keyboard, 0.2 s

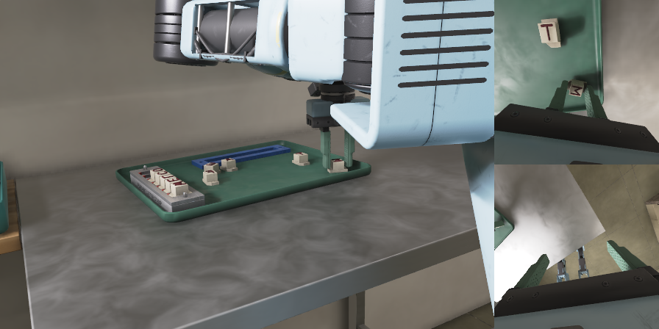R 508 -5 810, 0 100 0, 100 0 7, 110. L 164 239 871, -1 100 0, 99 1 13, 33. Base. Camera 263, -1 26 97, 100 5 0

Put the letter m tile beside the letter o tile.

L> x33
